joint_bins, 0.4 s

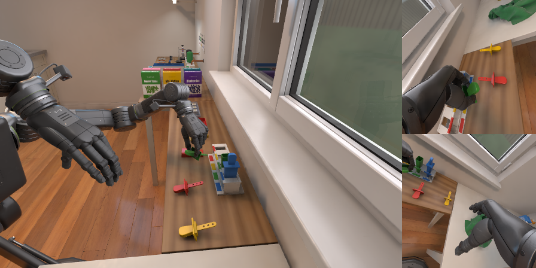R joints 131 12 -82 101 -94 98 -91, 434 47 262, 0 0 -100, 100 0 0, 96, tips 15 -12 123, 21 106 124, 4 106 125, -13 107 122, -28 104 102. L joints 68 55 -27 85 83 -85 -22, 571 363 115, 5 -5 -100, -78 63 -7, 10, tips 15 -30 124, 15 -64 125, 7 -45 63, -10 -43 56, -22 -42 51. Torso joints 183. Camera 723 -244 539, -17 86 -49, 98 21 2

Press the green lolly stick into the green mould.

128 128 128 128 128 128 128 255 128 128 128 128 128 128 128 128 128 128 128 128 128 128 128 147 116 136 89 135 123 176 0 128 128 128 128 128 128 128 128 128 128 128 128 128 128 128 128
